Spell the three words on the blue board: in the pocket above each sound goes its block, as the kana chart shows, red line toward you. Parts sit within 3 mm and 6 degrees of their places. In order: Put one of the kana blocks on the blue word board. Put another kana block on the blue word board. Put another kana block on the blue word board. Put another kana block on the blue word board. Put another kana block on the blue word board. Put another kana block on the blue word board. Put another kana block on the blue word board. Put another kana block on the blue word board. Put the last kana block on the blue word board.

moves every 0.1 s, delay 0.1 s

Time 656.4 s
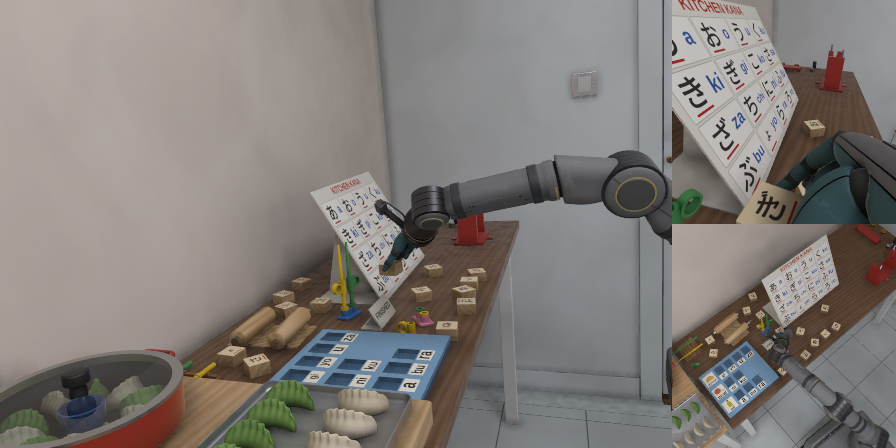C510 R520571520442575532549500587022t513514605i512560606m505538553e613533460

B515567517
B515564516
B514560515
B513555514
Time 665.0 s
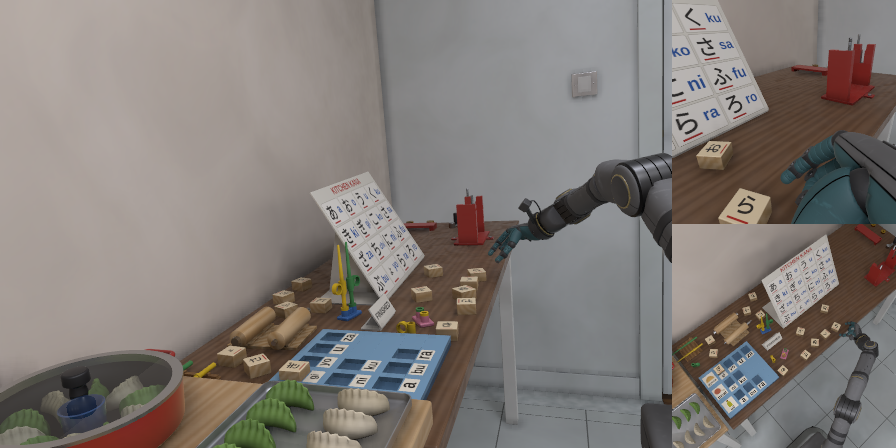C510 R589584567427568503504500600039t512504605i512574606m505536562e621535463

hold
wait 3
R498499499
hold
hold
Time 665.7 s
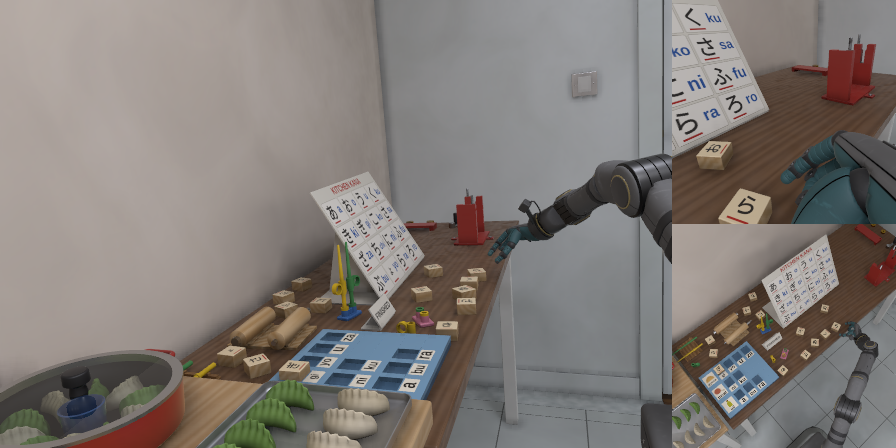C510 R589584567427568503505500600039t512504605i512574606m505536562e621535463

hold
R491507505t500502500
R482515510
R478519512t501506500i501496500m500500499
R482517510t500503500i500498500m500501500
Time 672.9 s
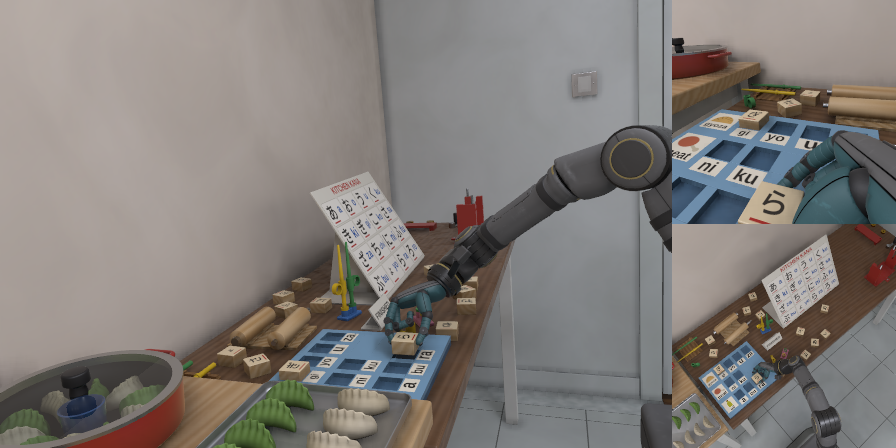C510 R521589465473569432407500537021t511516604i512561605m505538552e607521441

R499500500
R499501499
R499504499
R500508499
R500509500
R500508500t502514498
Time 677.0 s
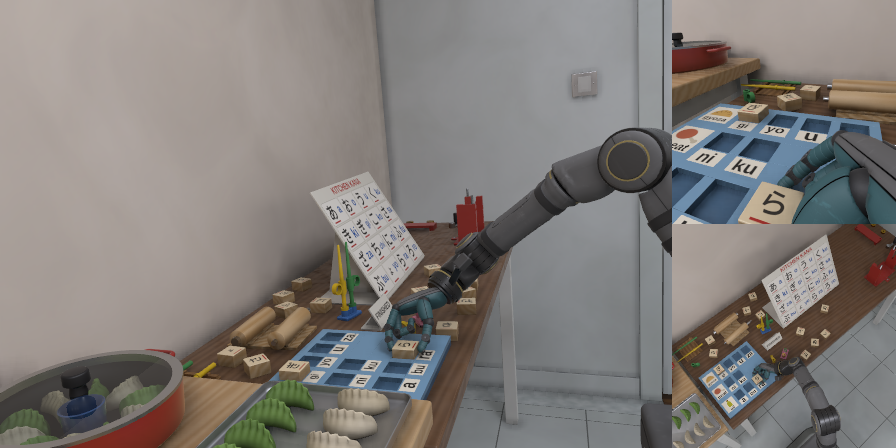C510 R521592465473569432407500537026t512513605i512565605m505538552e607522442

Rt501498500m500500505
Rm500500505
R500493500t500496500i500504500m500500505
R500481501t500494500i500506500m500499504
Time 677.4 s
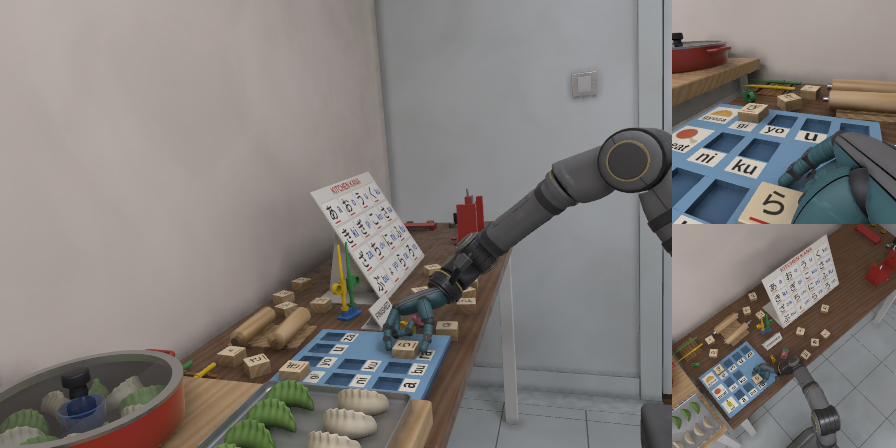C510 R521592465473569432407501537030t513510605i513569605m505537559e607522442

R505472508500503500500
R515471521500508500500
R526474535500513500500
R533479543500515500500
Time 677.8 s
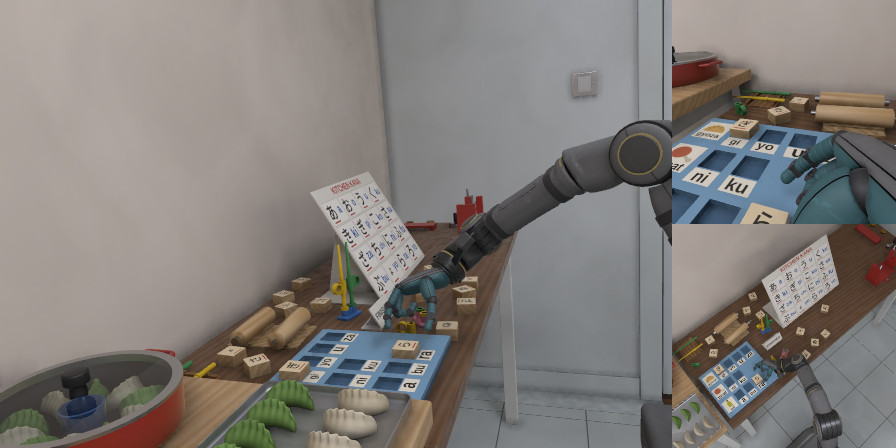C510 R524583470469569434410500543038t512504605i513574605m505536562e609520439

R535483546500516500500
R536487547500516500500
R537490547500515500500
R538494547500514500500
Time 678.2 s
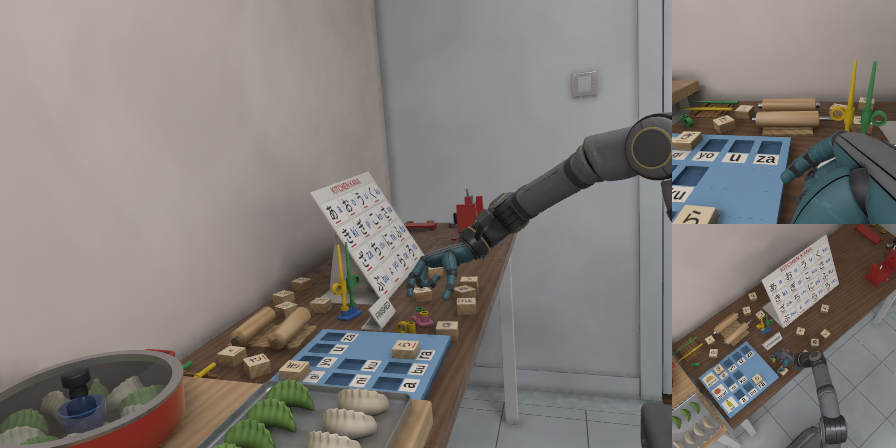C510 R537577488456569442420500560039t512504605i513574605m505536562e614518437

R538497547500514500500
R538499547500514500500
R538502546500514500500
R538504546500514500500
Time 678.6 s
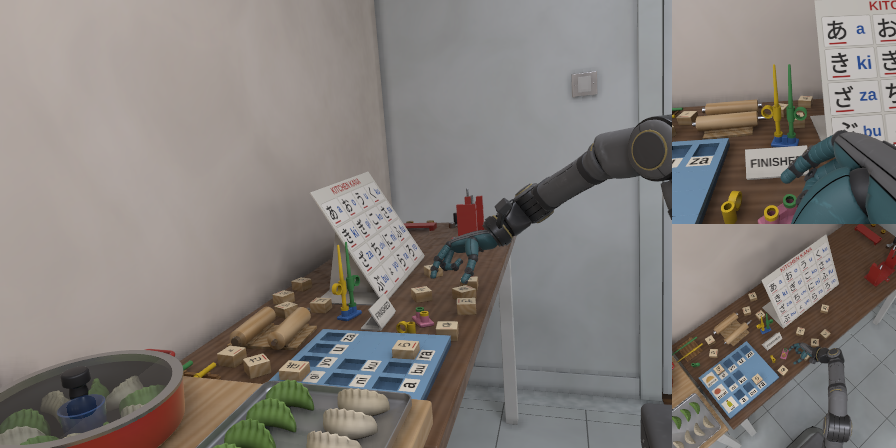C510 R550575506446569451432500574039t512504605i513574605m505536562e617519440

R537507546500515500500
R537510546500516500500
R536513544500516500500
R534515542500517500500
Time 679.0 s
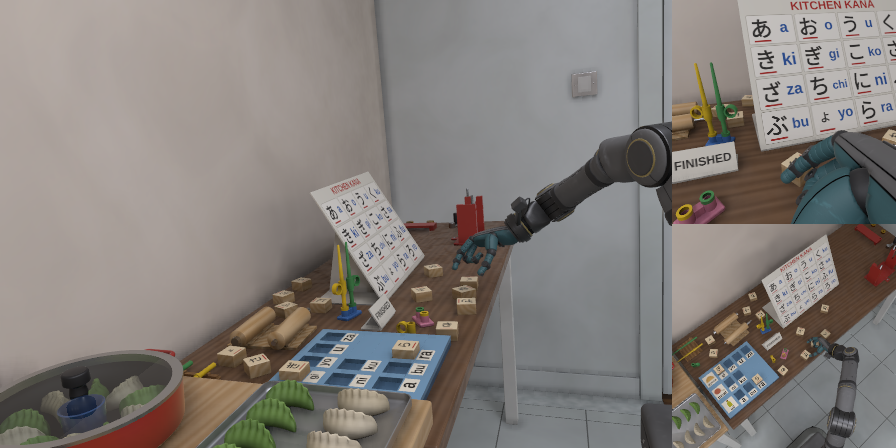C510 R564578523438568462448500585039t512504605i513574605m505536562e619522447

R529515537501515500500
R521515530501511500500
R513511520
R506507510
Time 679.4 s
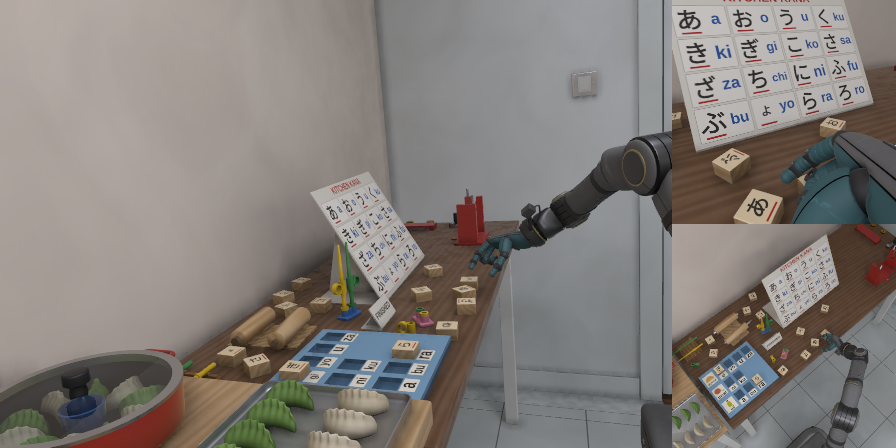C510 R574584537432568473463500593039t512504605i513574605m505536562e621525453

R502502503500501500500
hold
R499499500
hold
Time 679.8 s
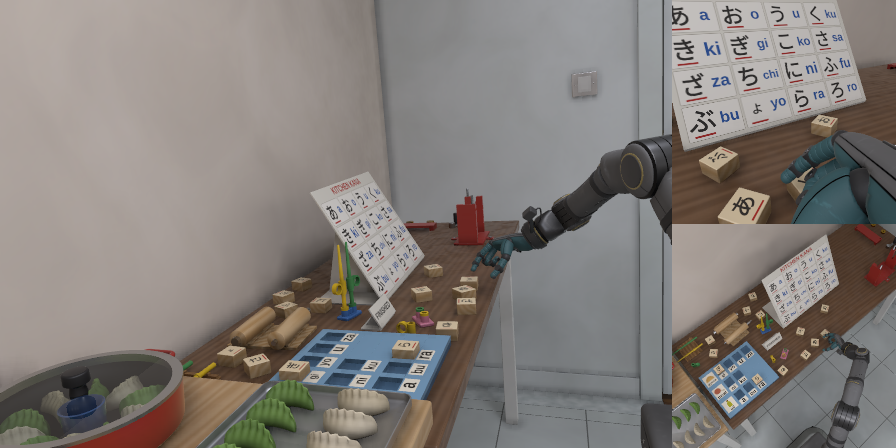C510 R575585539432568474464500593039t512504605i513574605m505536562e621527455

R493503501t500501500i500499500
R483510501t500505500i500494500m500500499
R477516502t500501500i500499500m500500501
R477517502t500505500i500495500m500500499
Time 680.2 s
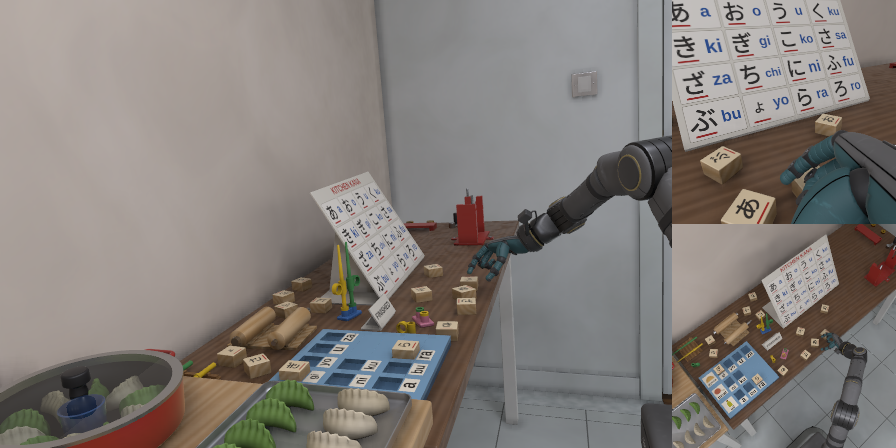C510 R571587539432568474464500593035t512506605i513572605m505536562e620527455

R482516502t500500499i500499500m500500501
R487513501t500503500i500496500
R490511500t500503500i500495500
R493509500t500505500
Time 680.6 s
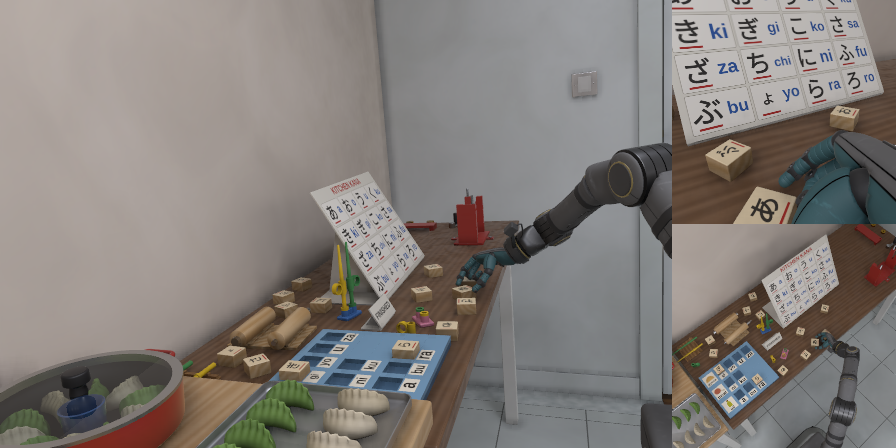C510 R565593540432568474464500593031t512508604i513569606m505536562e618530458

R496506500i500495500
Rt500504500i500495500
Rt500504500i500494500
R500500500t500504500i500494500
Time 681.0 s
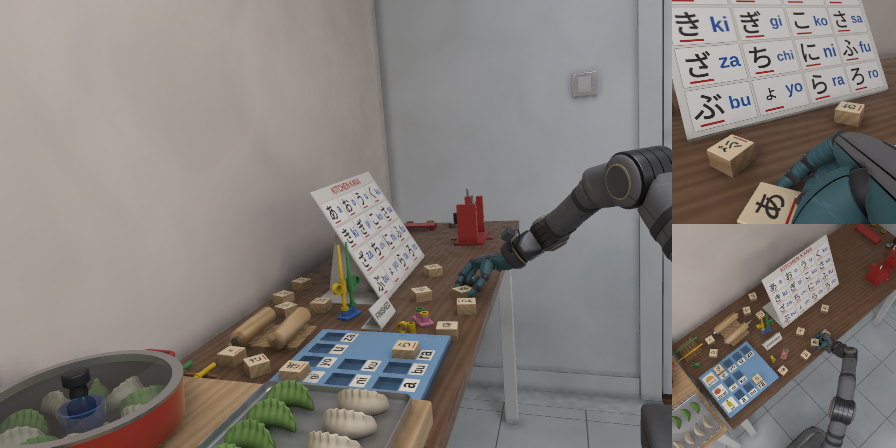C510 R563595539432568474464500593024t513513604i513563606m505536563e617531458

Rt500501500i500498500
Rt500505499i500494498m500500499
Rt500510498i501490497m500500497
Rt501513498i502488497
R500493500m500500497
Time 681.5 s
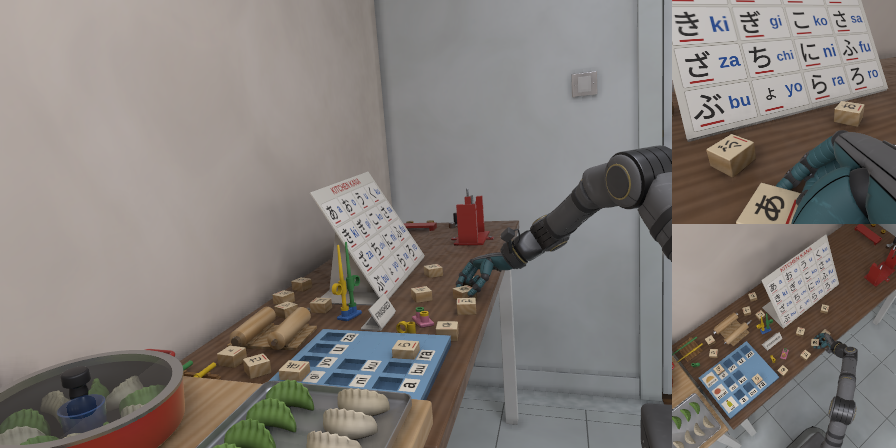C510 R563595539432568474464500593022t513514604i512560605m506536561e617531458

R499480500t501513498i502488498m500500497
R498470495500503500500i501488498
R495466484500510500500m500500497
R490470469500515500500
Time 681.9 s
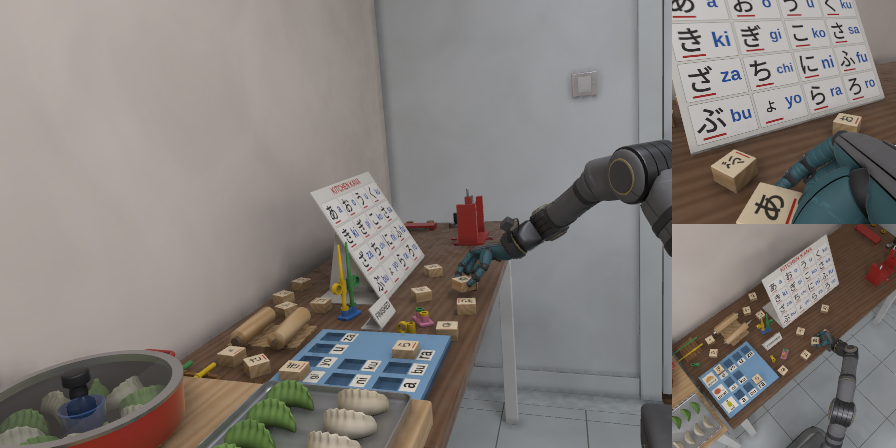C510 R563588539431568475466500594021t513515604i513560605m506536558e617529456

R485477454500517500500
R481485445500516499500m500500498
R479490442499514499500
R477493442499513499500
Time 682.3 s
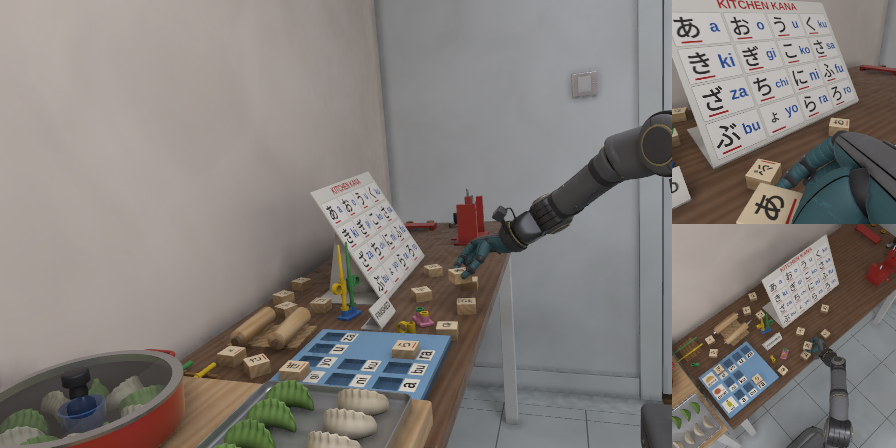C510 R558579522427568491487499599021t513515604i513560605m506536555e619517437

R476495442499512500500m500501498
R474496443500511499500
R473497444500510499500
R472498445500510499500
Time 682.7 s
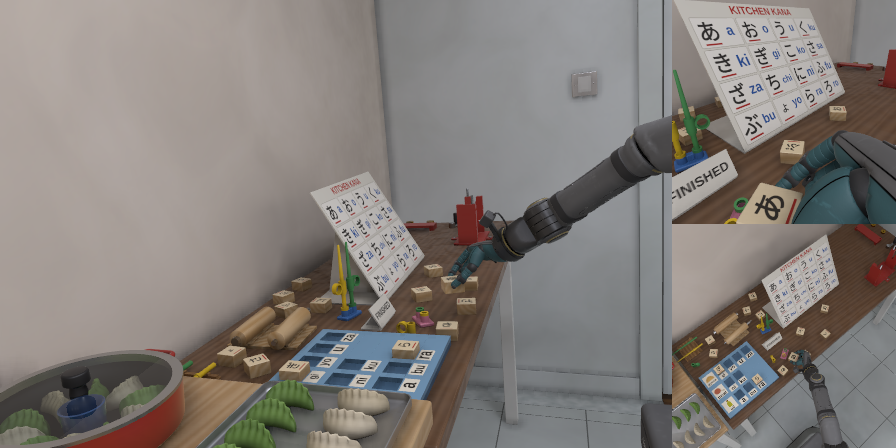C510 R549577501427568502503500600022t513515604i513560605m506537553e624512418

R472499445499511500500
R471501445499511499500
R469502446499511499500
R467502447500511499500
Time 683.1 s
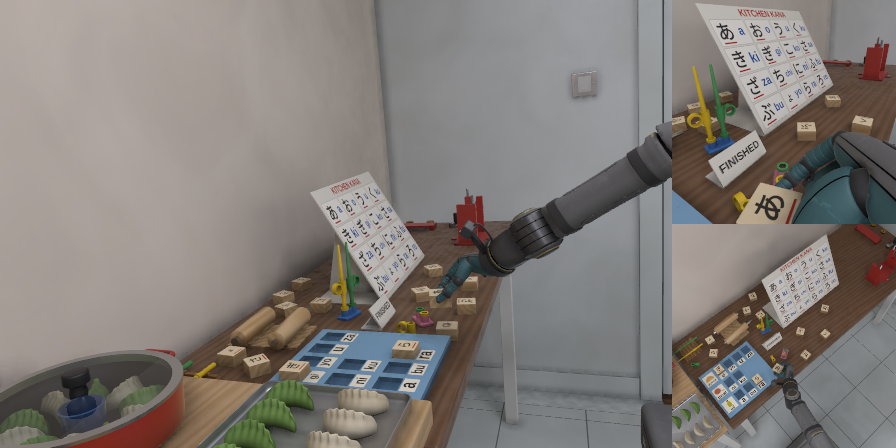C510 R539577480428569512517500599022t513515604i513560605m506537553e628512409

R466503448500512500500
R466505449500512500500
R465507449500512500500
R465509451500509500500
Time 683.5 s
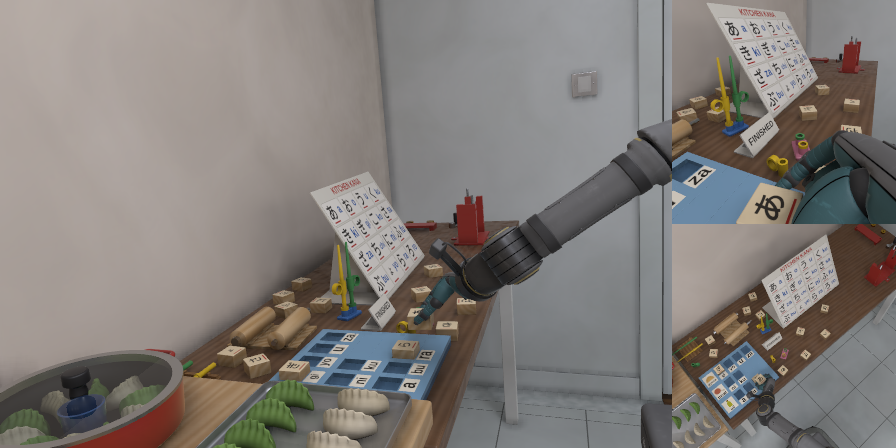C510 R527578460431568523532500595022t513515604i513560605m506537553e623512411

R465511454
R469513461
R474513469
R483511480
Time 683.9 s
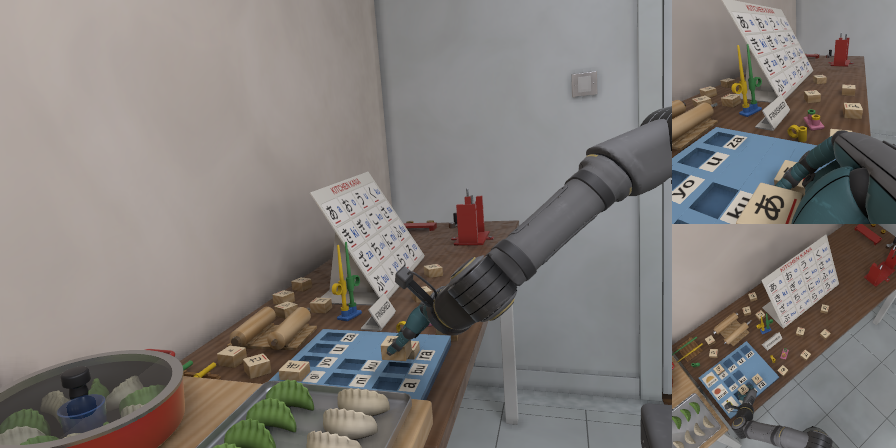C510 R515582443432568527538500593022t513515604i513560605m506537553e608515418

R491506491500500500500
R497502498
hold
hold
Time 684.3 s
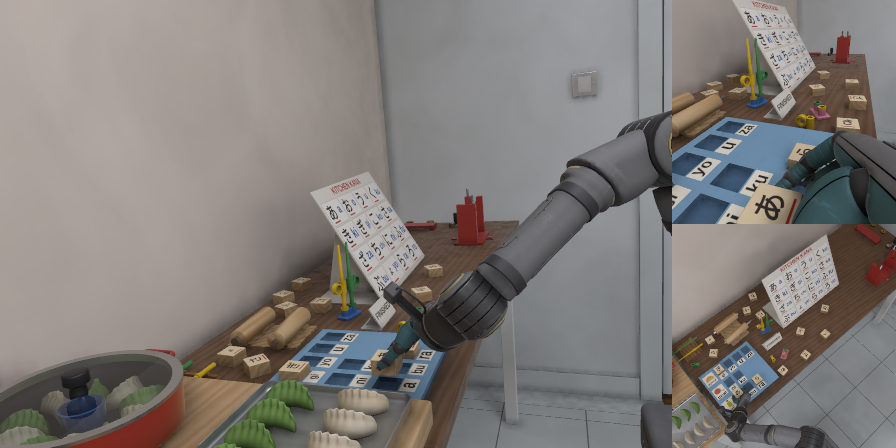C510 R512584439433568528538500593022t513515604i513560605m506537553e601517420

R500506502
R499511504
R499514504
R499512502
R500509501
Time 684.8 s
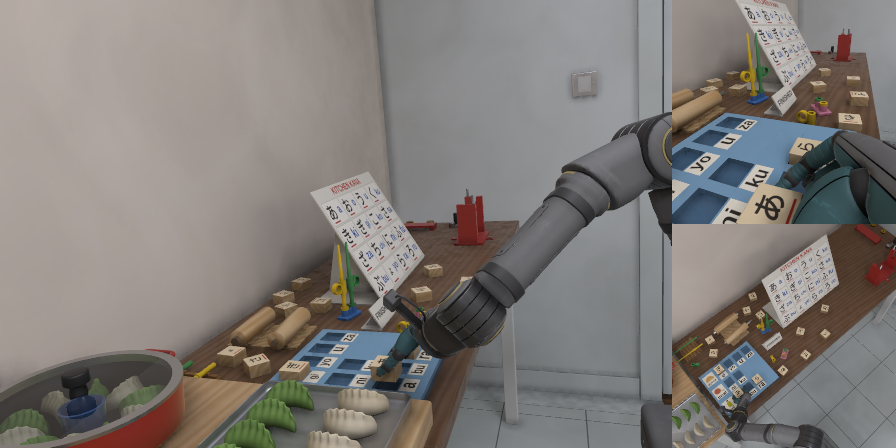C510 R511588440432568528538500593022t513515604i513560605m506537553e600518420

R500507501
R501506501
R500506500
hold
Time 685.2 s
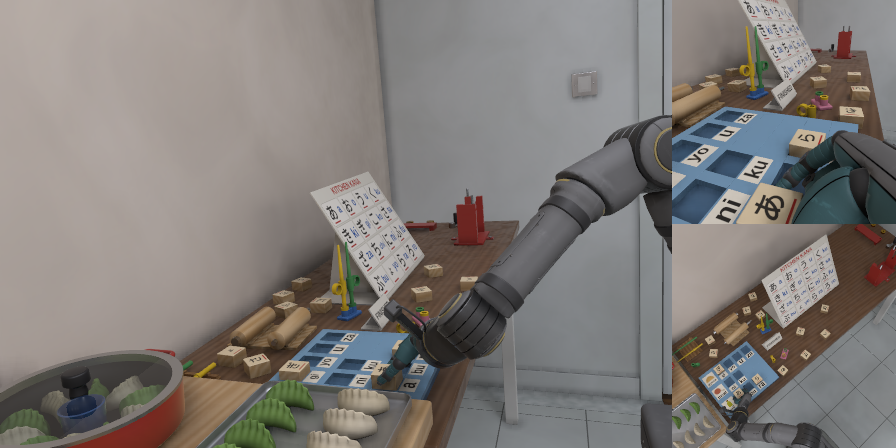C510 R511591440432568528538500593022t513515604i513560605m506537553e598519421

R500501501
hold
hold
hold
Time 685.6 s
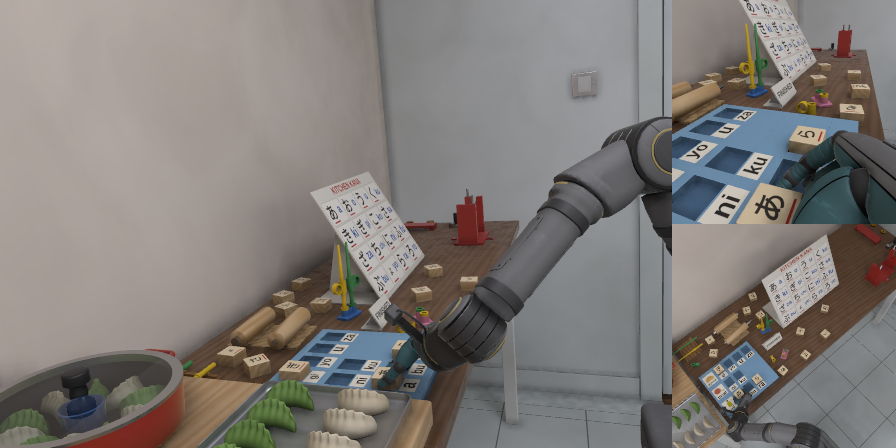C510 R511592440432568528538500593022t513515604i513560605m506537553e598519421

Rt502509499i501491498
Rt500503500i500497500
Rt500499500i500501500
hold
Rt500498500i500502500
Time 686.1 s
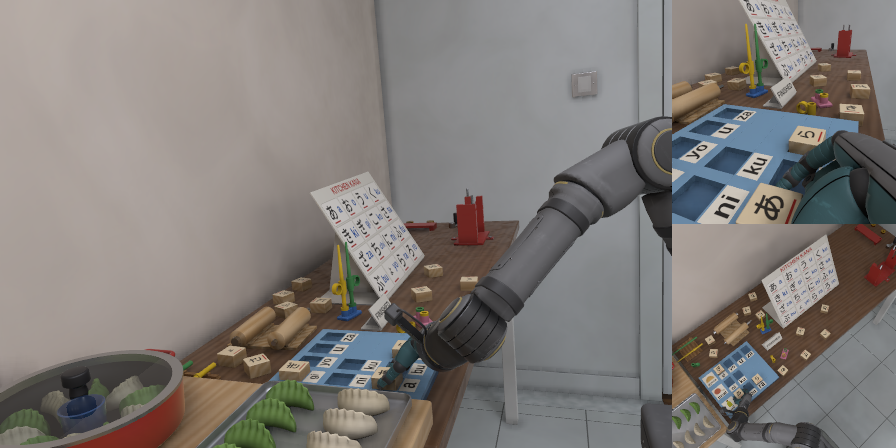C510 R511592440432568528538500593023t513514605i513561606m506537553e598519421

Rt500498500i500502500
Rt500495500i500507500m500500501
Rt500496500m500499505
Rt500499500m500498506
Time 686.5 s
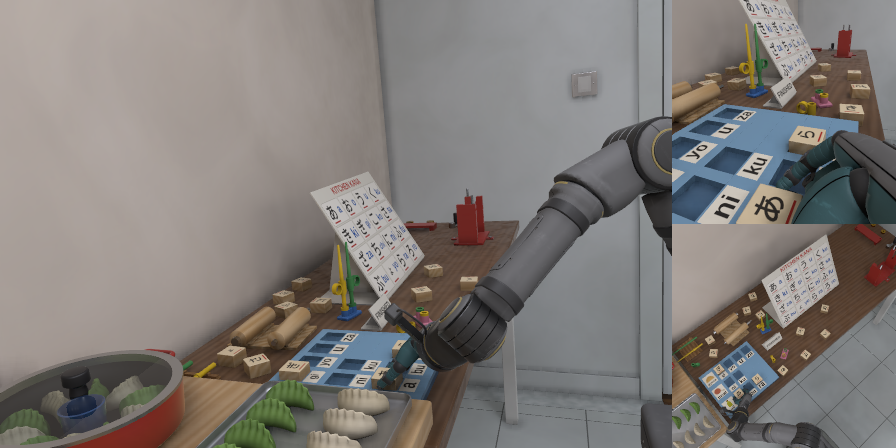C510 R511592440432568528538500593027t513511605i513564606m506537553e598519421

Rm500499506
Rm500500505
R500494500
R500488500t500497500i500503500
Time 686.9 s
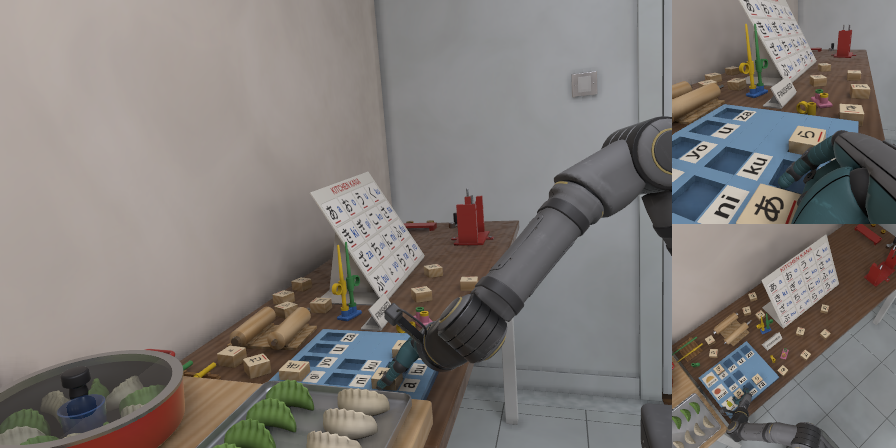C510 R511592440432568528538500593030t513510604i513569606m506536560e598519421

R500479501t500494500i500506500
R500475501m500500501
R500481501
hold
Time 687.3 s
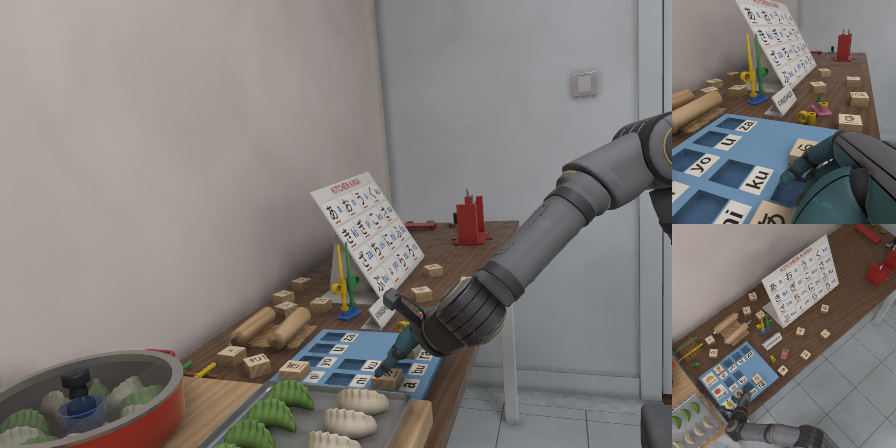C510 R511585440432568528538500593037t513506605i513574606m506536562e601518420

R500498501
hold
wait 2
R500497500e499498503
R500493500e499494503
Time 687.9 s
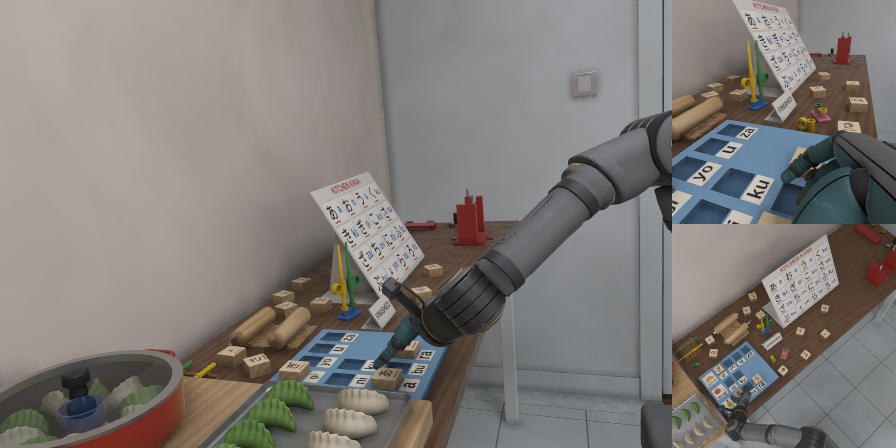C510 R512583440432568528538500593039t513504604i513575606m506536562e602517419

R500487501e500488502
R500482501e500482501
R500477501e500477500
R500472501e501474499
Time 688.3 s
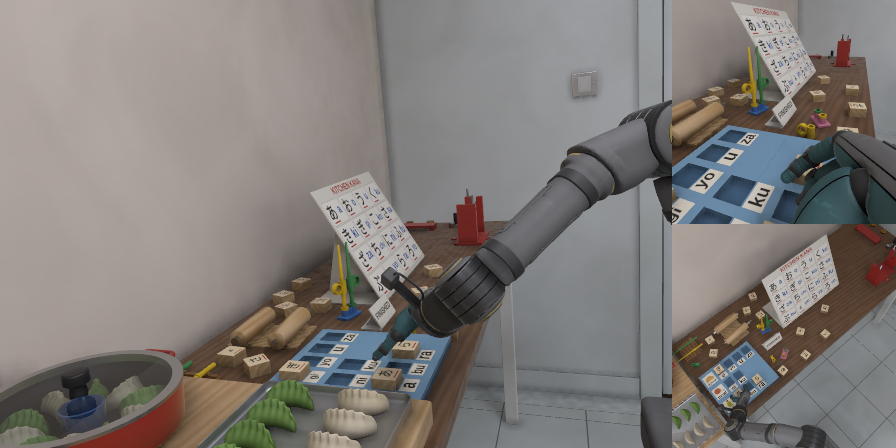C510 R511579440432568528538500593039t513504604i513575606m506536562e602513420

R500470501e502474499
R500472500e502475499
R500474500e501476500
R500476501e500476500
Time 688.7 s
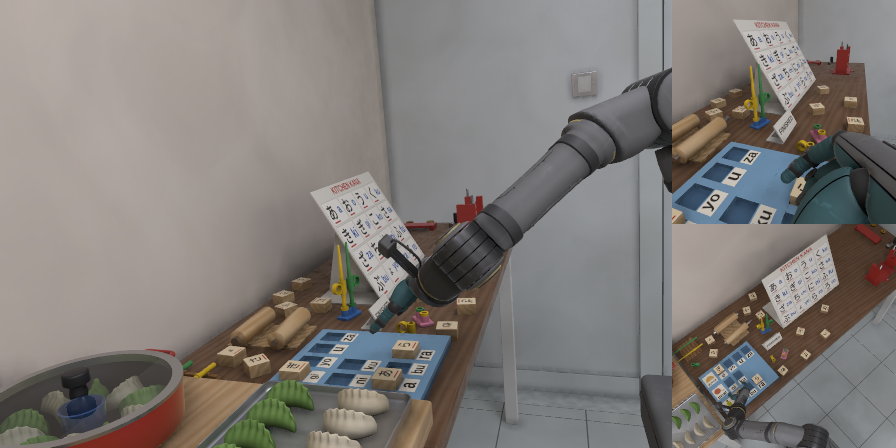C510 R512568440433568528538500593039t513504604i513575606m506536562e603504420

R500475501e500476500
R500477501e499476500
R500476501e500476500
R500475501e500476500
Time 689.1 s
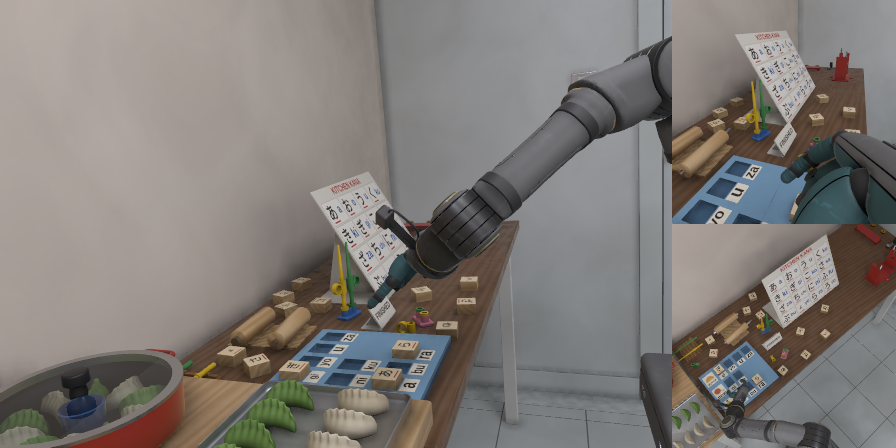C510 R512559440432568528538500593039t513504604i513575606m506536562e603495420

R500475501e500476500
R500475500e500476500
R500477501e499476500
R500476501e499476500
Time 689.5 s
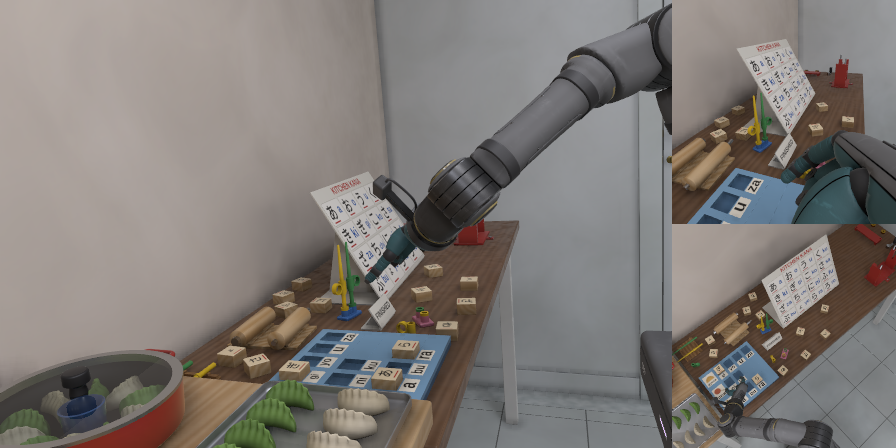C510 R512550440433568528538500593039t513504604i513575606m506536562e603486420

R500476501e500476500
R500476500e500476500
R500476501e500476500
R500476501e500476500
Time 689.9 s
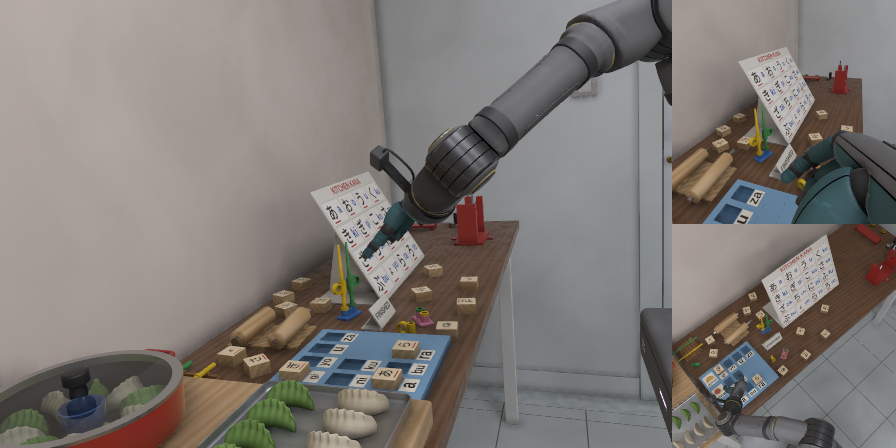C510 R512541440433568528538500593039t513504604i513575606m506536562e603477420

R500477501e499476500
R500475501e500476500
R500476501e500476500
R500476501e500476500
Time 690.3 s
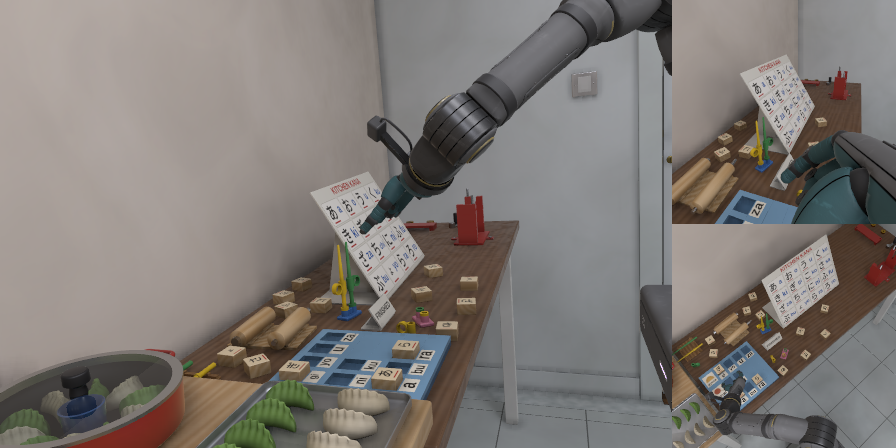C510 R512532440433568528538500593039t513504604i513575606m506536562e603468420

R500479501e498477501
R500483500e497479502
R500489501e497485501
hold
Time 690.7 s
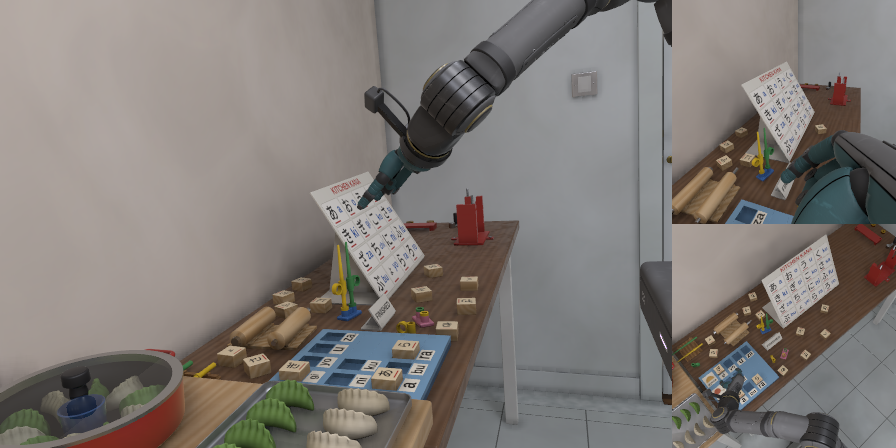C510 R511524440432568528538500593039t513504604i513575606m506536562e602459420

hold
hold
hold
hold
R500500501
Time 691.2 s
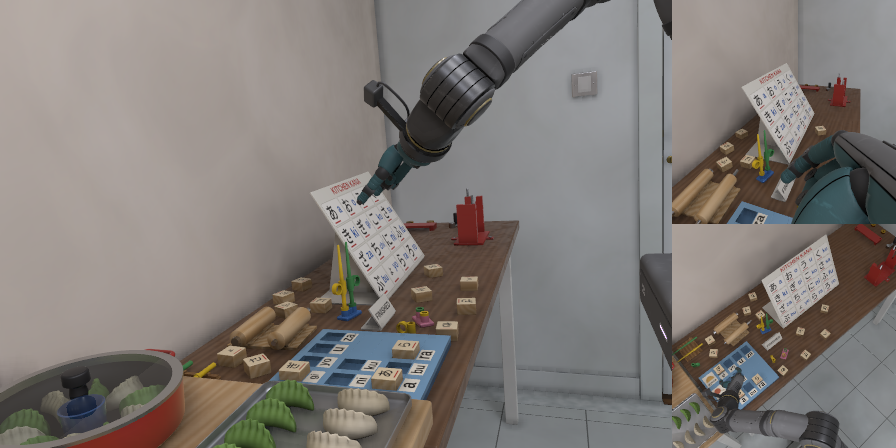C510 R511523440433568528538500593039t513504604i513575606m506536562e602457420

R499504502498501499500
R499512504496504498500e491504501
R498523507493508496500e483508500
R498532509492511494500e476511497
R498539511492514493500e470515494
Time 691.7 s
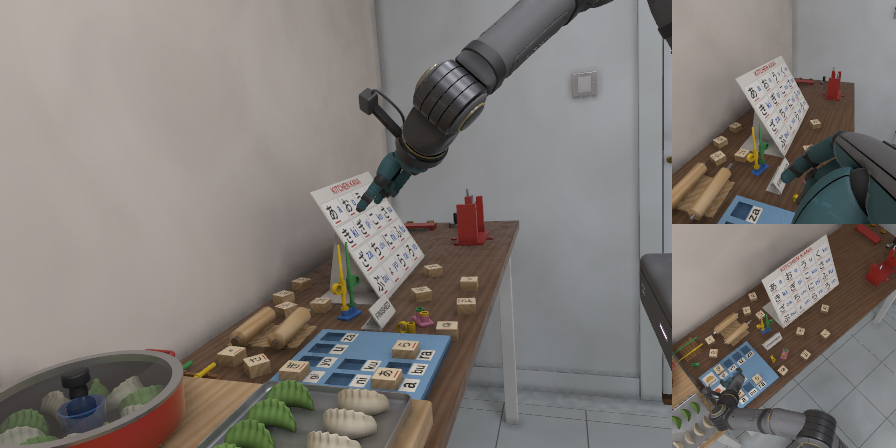C510 R511527441435571528542503591039t513504604i513575606m506536562e599459420

R499543511493516493500e467519489
R499543510496517494500e466523482
R497539509499516495500e467526476
R495530507502514497500e470526470
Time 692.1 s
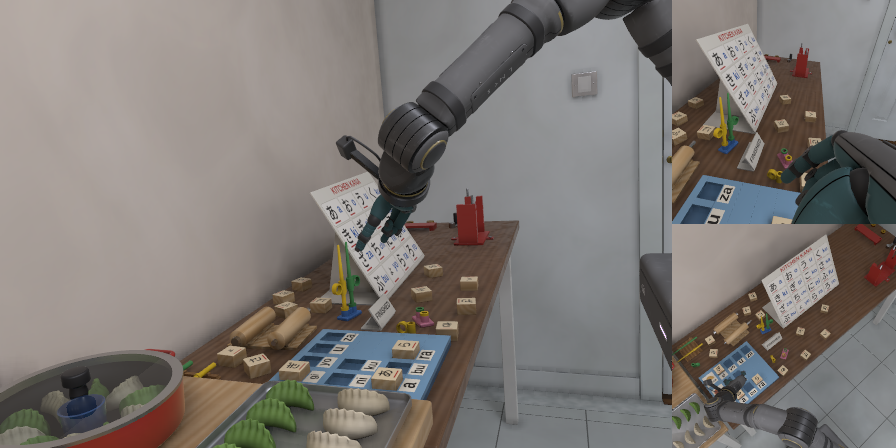C510 R511543445448579532559506580039t513504604i513575606m506536562e587465417

R492521505505512499500e474527466
R489510502507510502500e480526464
R487502499508507504500e486524465
R486496496508504505500e491520470
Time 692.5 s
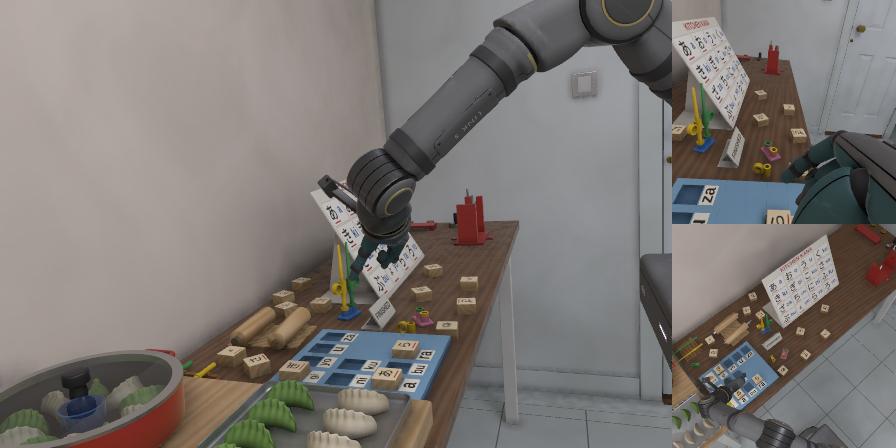C510 R508553447456578544572501569039t513504604i513575606m506536562e577475404

R488494495507502505500e495515476
R491494496505501504500e498510484
R495496498e499505491
hold
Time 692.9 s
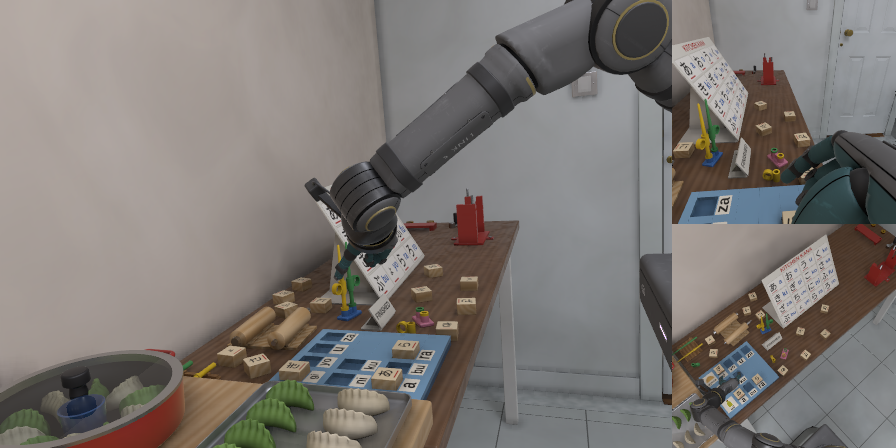C510 R504551445453571552575500567039t513504604i513575606m506536562e575481395

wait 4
R501499501
hold
hold
hold
B501499500
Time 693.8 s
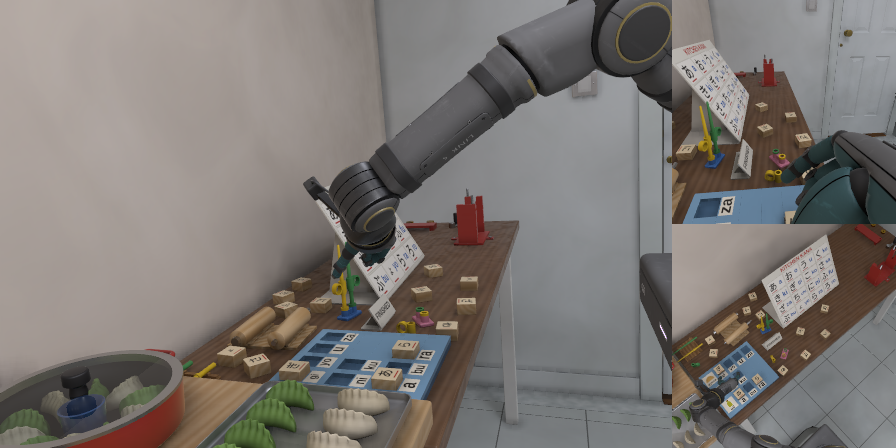C510 R503550445453571553575500567039t513504604i513575606m506536562e575482394

B504496500
B510490500
R500500503 B517482500
B524475500
